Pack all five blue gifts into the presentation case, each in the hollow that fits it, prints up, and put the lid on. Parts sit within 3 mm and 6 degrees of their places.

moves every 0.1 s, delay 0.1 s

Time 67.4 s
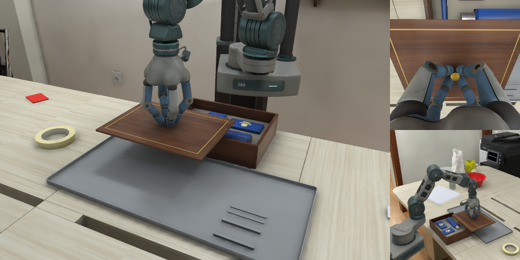C527 R485585431499600499532499405015t500483657i517500657m500517657r483500657e529488480

R544496535
R543496534
R540496532
R537498529
R530501523
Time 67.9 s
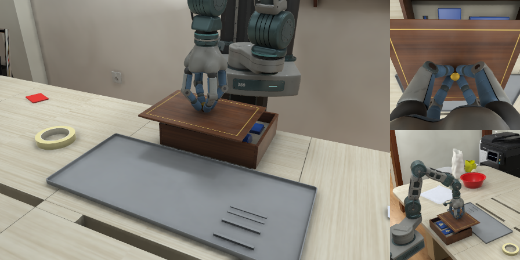C527 R508583449499600499532499405015t500483657i517500657m500517657r483500657e549480495

R522504518
R512507510
R504509504
R501508500
R500505500
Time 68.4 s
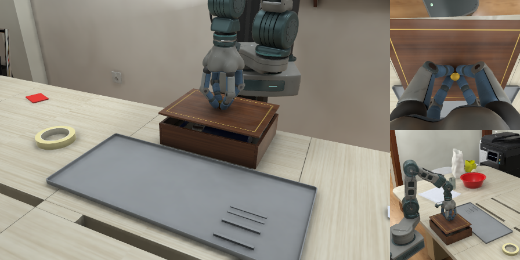C527 R519586456499600499532500405015t500483657i517500657m500517657r483500657e557479501

hold
Rt500519489i468501479m501469480e502501497
Ri468501479m501469480
Ri468501479m501469479
Ri468501479m501469479r530501479
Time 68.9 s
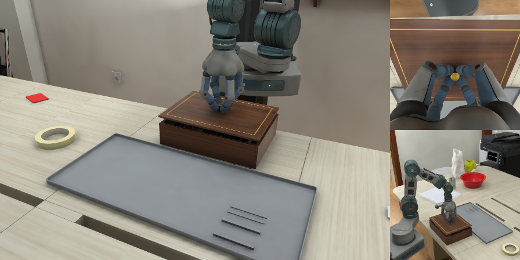C527 R519588456500600500532500405015t500483657i517500657m500517657r483500657e557479500

Ri468501479m501469479r530501479
R500501500i468501479m501469479r530501479
R500503500i468501479m501469480r530501480
R499504501499500499500i468501479m502469480r530501480
R500504501i468501479m502469479r530501480
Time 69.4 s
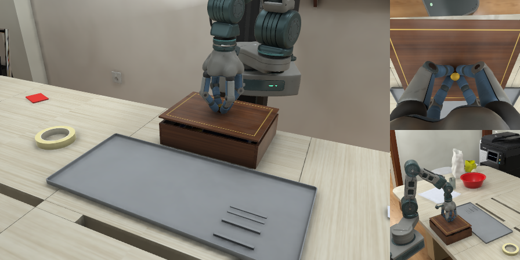C527 R519589456500600500532500405015t500483657i517500657m500517657r483500657e556479499

R500504501i468501479m502469479r530501480
R500504500i468501479m502469479r530501479
R500504500i468501479m502469479r530501479
R500503500i468501479m502469479r530501479
R500501500i468501479m502469479r530501479
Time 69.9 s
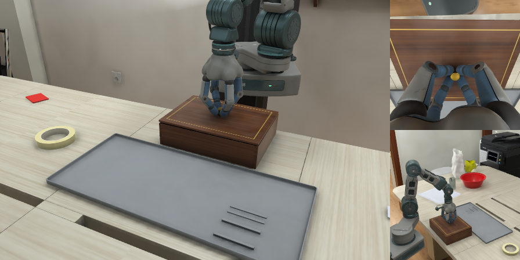C527 R518591457501600499532499405015t500483657i517500657m500517657r483500657e555480498

Ri468501479m502469480r530501480
R500500500i468501479m502469479r530501479
Ri468501479m502469479r530501479
R500501500t500515492i475501485m502476485r523501485
Rt500505498i491500496m501491496r508500496
Rt500499500i501500500m500501500r499500500
Rt500497500i503500500m500503500r497500500
Rt500497500i503500500m500503500r497500500
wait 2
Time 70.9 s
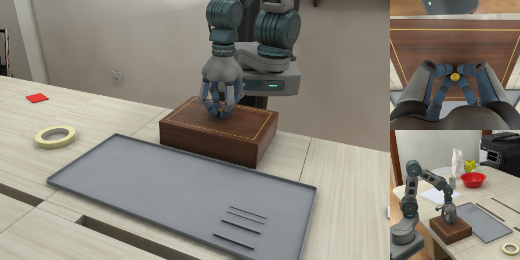C527 R518592457501600499532499405023t500479657i521500658m500521657r479500657e554480498

Rt500499500i502500500m500501500r499500500
R500498500t500496500i505500500m500504500r496500500
R500490500t500496500
R499480500499500501500t500494500i505500500m500506500r494500500
R496468499495500502500t500484500i515500500m500516500r484500500
R492461498491500504500t500478500i521500500m500522500r478500500
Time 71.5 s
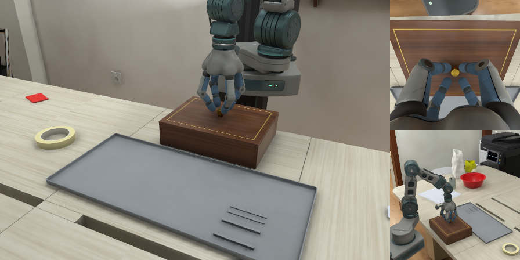C527 R518586456499600497532498405034t500474657i526500658m500526657r474500657e557479500

R489461497486500506500
R487465496484500507500t500491500r489500500
R487469496484500506500
R488473496485500506500i502500500
R491479497488500505500
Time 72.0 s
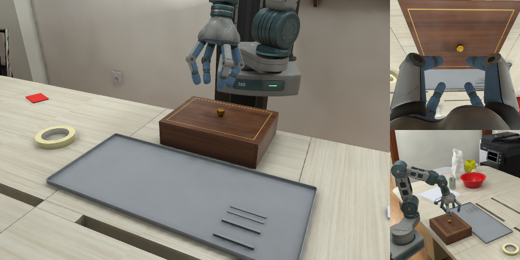C527 R511566454487594469534475409074t500453657i546500658m500547657r453500657e572479515

R494485498492500503500
R496493499496500501500
hold
hold
hold
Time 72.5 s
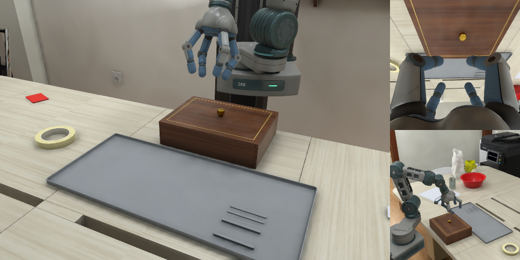C527 R509562453485591462535469411075t500453657i547500658m500547657r453500657e575480515

hold
hold
hold
hold
hold
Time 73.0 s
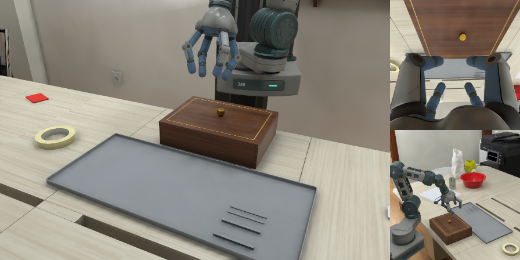C527 R509562453485591463535470411075t500453657i547500658m500547657r453500657e575480515

hold
hold
hold
hold
hold
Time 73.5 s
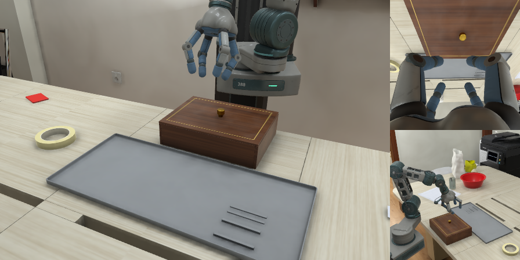C527 R509562453485591463535470411075t500453657i547500658m500547657r453500657e575480515

done
